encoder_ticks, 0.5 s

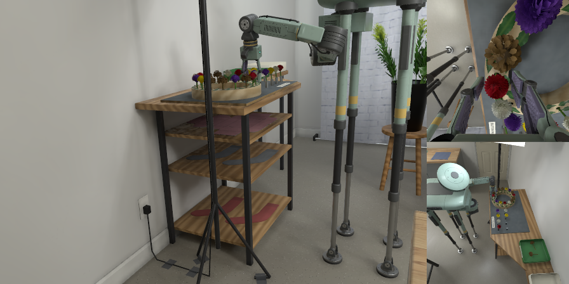R joints -115 100 71 117 -118 -98 82, 469 292 943, 5 -19 -98, 100 3 5, 54. Torso joints 607. Base. Camera -249 1802 1130, 51 -81 -28, -85 -52 -6
736,3183,2855,3375,704,929,2981,54,607,0,0,2048

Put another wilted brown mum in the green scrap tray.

745,3201,2822,3349,677,902,2979,56,607,0,0,2048
